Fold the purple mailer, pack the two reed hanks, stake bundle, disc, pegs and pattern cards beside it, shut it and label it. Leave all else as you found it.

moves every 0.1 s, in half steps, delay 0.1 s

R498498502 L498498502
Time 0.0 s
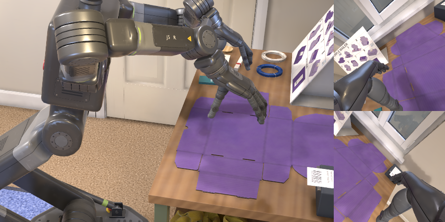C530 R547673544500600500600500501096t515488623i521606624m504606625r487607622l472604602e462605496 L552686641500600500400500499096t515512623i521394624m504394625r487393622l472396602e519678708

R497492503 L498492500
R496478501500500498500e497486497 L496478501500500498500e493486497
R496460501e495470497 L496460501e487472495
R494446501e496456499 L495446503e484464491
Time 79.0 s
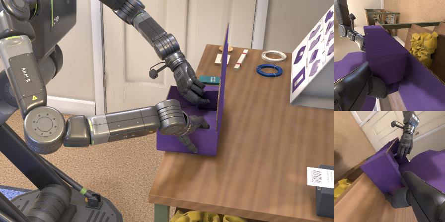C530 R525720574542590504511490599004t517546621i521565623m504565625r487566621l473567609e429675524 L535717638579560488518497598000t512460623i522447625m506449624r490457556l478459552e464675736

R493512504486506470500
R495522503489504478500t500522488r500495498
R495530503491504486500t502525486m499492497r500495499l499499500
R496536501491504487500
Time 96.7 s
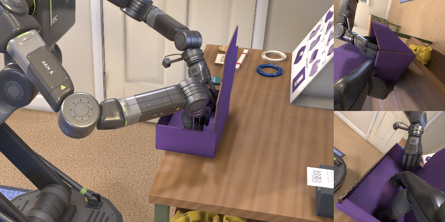C530 R522722596501600501517499599080t514498624i521594626m503592625r488595621l472596607e448674539 L539720639557581485523503597004t516457621i521439623m504438624r488437621l473434609e472671731

hold
hold
R493480495t501502501i500501500m501503501l500501500 L495526497501500494500
R493440495t501499501i500504500m501506501r500503500l500503499e519474492 L495520497
R498402498t501494500i500507500m500508500r500506500l500504498 L498512498499502496500
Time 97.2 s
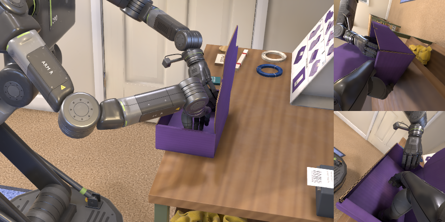C530 R521721595500600501517499599080t514499625i521594626m504593625r488595621l472596607e448674539 L539720639556581485522503597004t515457621i521439623m504438624r487437621l473434609e472671731

R495398497502502500500t501493499i500506500m500507500r500507500l500504498 L498506498
R485414489502508500500l500503498 L502504500497500496500
R473436477502518500500i500501500 L506502501
R459460468504528499500 L513502501499496496500
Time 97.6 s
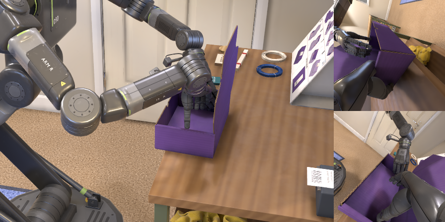C530 R521702594501600502519497598094t515493624i521602626m504602626r487602621l472601604e449667533 L540720639555582484523503597004t515457621i521439623m504438624r487437622l473434609e472671731

R451476461504532499500l500499501 L516502501
R450480455504536499500 L517502503499496496500
R450482455504536499500l500499501 L517502503
R448484456504536497500l500501500 L517502505
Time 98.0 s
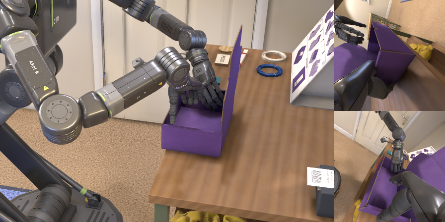C530 R513695587502600505540495592095t515492624i521602626m504602626r487602621l472601604e438667523 L543720639556582486521503598004t515457621i521438623m504437624r487437622l473434609e473670730

R448484458504536497500 L517502505499498496500
R448484458504536499500 L517502503499496496500
R453484459502534500500 L515502503
R468492474502522500500 L509502502498498498500t503477488
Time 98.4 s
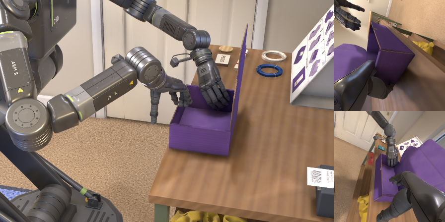C530 R503692578505600506561492578095t515492624i521602626m504602626r487602621l472600605e422665513 L547720640556582487519503598004t515457621i521438623m504437624r487437621l473434609e474670729

R486498491
hold
L498502500
hold
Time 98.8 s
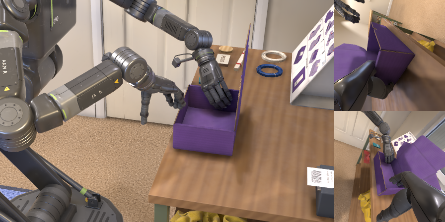C530 R499690575506600507569491572095t515492624i521602626m504602626r487602621l472600605e416663510 L548720640556582487518503598004t515457621i521438623m504437624r487437621l473434609e475670728

R495502497500502500500 Lt501488495i499506499m500504499r500502499
R496500489500508500500 Lt500499500i500501500m500501500r500501500
R494500483500510500500 L496500499t500501500i500499500m500499500r500499500l500499500
R494500481500512498500 L498500498t500501500i500498500m500498500r500498500l500498500
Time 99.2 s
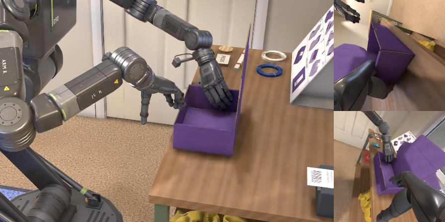C530 R499690574506600507570491571095t515492624i521602626m504602626r487602621l472600605e415662509 L549720640556582487518503598005t515458622i521438624m504437625r487437622l473434609e475670728

R494500481500512498500 L496496499500500500500t500501500i500498500m500497500r500497500l500497500
R494500481500512498500 L492492502t500502500i500497500m500497500r500497500l500496500
R492500481500512500500 L482480504t500515501i500490501m500492500r500492500l500491500
R492500483500512500500 L473466506t500519501i500488501m500492500r500491500
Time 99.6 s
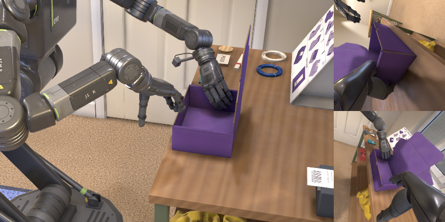C530 R498690570508600506576490565095t515492624i521602626m504602626r487602621l472600605e411660508 L548719640556582487518503598011t515460622i521435624m504434625r487434622l473432609e475670728

R492500483500512498500 L463454510t500516501i500491501
R492500483502512498500 L457448511t500509501i500497500l499498500
R492500481502512498500 L458446515497494505500i500501500
R494500481500512500500 L461444518491484514500
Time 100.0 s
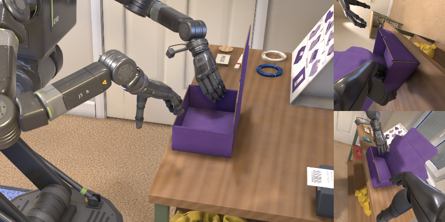C530 R498689566509599506581490558095t515492624i521602626m504602626r487602621l472600605e408659506 L542710641556582487518503598038t515479623i521424625m503426625r487425622l473424609e473667734

R494500481500512500500 L464444522486476521500
R494500481500512498500 L464444524487474525500
R492500481500512498500 L467450527486472523500
R492500483500512500500 L470462533488470521500
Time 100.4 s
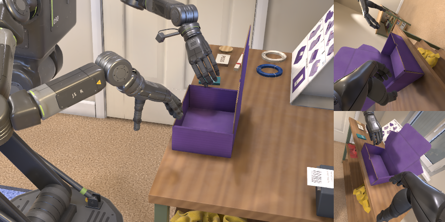C530 R497689562510599506585489551095t515492624i521602626m504602626r487602621l472600605e404656505 L535699645548587488504512599040t515480624i521425625m503426625r487425622l472423609e470663741

R494500481500512500500 L476476540490468518500
R494500481502512498500 L481484547491466518500
R492500481502512498500 L483490548493466518500
R492500481500512498500 L483492548493466516500
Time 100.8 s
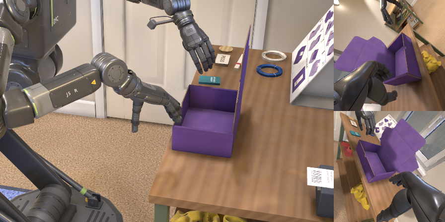C530 R496689558511599505589488544095t515492624i521602626m504602626r487602621l472600605e401654504 L530693653538592490480519596040t515480624i521425625m503426625r487425622l472423609e465660747

R492500481500512500500 L483492548491466516500
R494500481500512500500 L484492550491466516500
R492500481500512498500 L486492550493466516500
R492500481500512498500 L484494550493466518500
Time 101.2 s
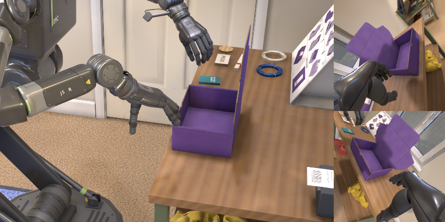C530 R496688555511599505592488537095t515492624i521602626m504602626r487602621l472600605e398652503 L527691662529595492456520587040t515480624i521425625m503426625r487425622l472423609e458656754

R492500479500512498500 L484492550493466518500
R492500479502512500500 L484492550491466516500
R492500479500512500500 L484492550491466516500
R492500479500512498500 L484492550493464516500
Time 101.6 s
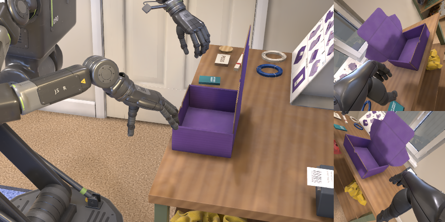C530 R495688551513599504595487529095t515492624i521602626m504602626r487602621l472600605e395649502 L524689672519598493434518573040t515480624i521425625m503426625r487425622l472423609e452649760

R493500485500510498500 L486494542495472513500
L490498522497486507500
L496502509
hold
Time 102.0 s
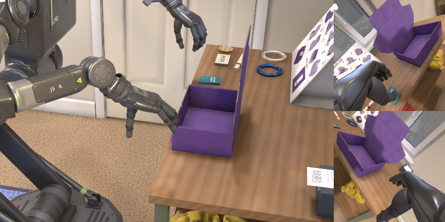C530 R494688548513599503596486523095t515492624i521602626m504602626r487602621l472600605e393647501 L521688680511599491421514559040t515480624i521425625m503426625r487425622l472423609e448643764

hold
hold
hold
R493502497 L495500503
R493502495 L493500504
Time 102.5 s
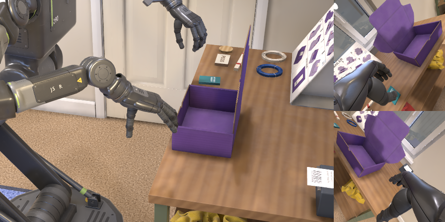C530 R494688548513599503596486523095t515492624i521602626m504602626r487602621l472600605e393647501 L521688680511599491421514559040t515480624i521425625m503426625r487425622l472423609e448643764

hold
hold
hold
B502502499
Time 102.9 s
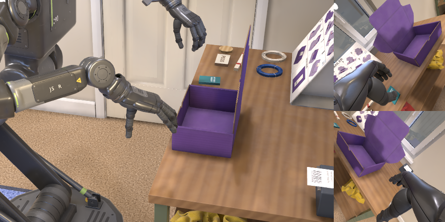C530 R494688548513599503596486523095t515492624i521602626m504602626r487602621l472600605e393646501 L521688680511599491421514559040t515480624i521425625m503426625r487425622l472423609e448642764

B511508497
B524517495
B533524493
B537526492
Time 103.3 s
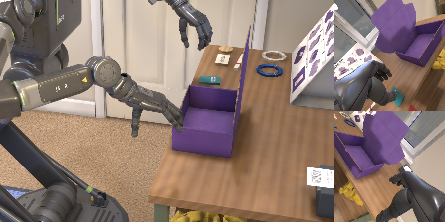C530 R500688549514599503597486522095t515492624i521602626m504602626r487602621l472600605e397647504 L529687681511599492421514560040t515480624i521425625m503426625r487425622l472423609e454642766

B532523493
B518514495
hold
hold
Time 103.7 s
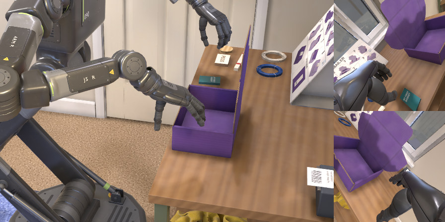C530 R512687556513599502597486521095t515492624i521602626m504602626r487602621l472600605e409646510 L542688687511599490423515562040t515480624i521425625m503426625r487425622l472423609e472642772

L506502490
hold
hold
hold
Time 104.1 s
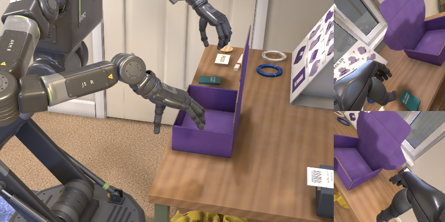C530 R512688554513599503597486520095t515492624i521602626m504602626r487602621l472600605e410648510 L543688685511599491422514561040t515480624i521425625m503426625r487425622l472423609e473644770

hold
R495500497
hold
hold
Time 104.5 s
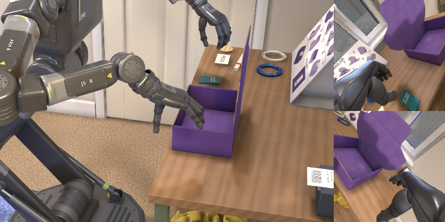C530 R511688554513599503597486520095t515492624i521602626m504602626r487602621l472600605e410648510 L542688686511599491422514562040t515480624i521425625m503426625r487425622l472423609e473644770

Lt500501501i500499501
Lt500507501i500492502m501495501r500504498
Lt500518502i501481502m501485502r501522488l503513498
Lt500525499i502477500m502475501r502534467l506533483
Lt500524497i502480498m502474499r503528452l506536465
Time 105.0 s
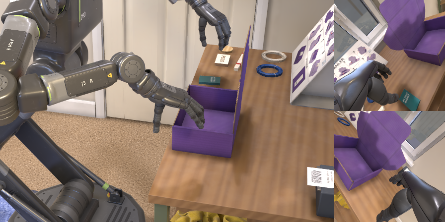C530 R511688554513599503597486520095t515492624i521602626m504602626r487602621l472600605e410648510 L542688686511599491422514562064t515492626i522412627m504416627r488440614l474431608e472644771

Li502487497m502482498r502512459l504521458
Lr501502481l501506468
Ll500500487
Lt500501500m500499500r500500498l501500498
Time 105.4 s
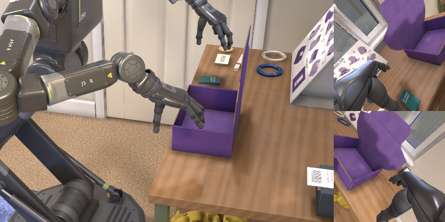C530 R511688554513599503597486520095t515492624i521602626m504602626r487602621l472600605e410648510 L542688686511599491422514562096t515511623i524395625m506394625r490460569l479461563e472644771

Lr500499497l500500498
Lt500498501i500501500m500501500
L514502517500496502500t500488502i500507501m500507501
L544506545501488504500t500483501i500511500m500513500
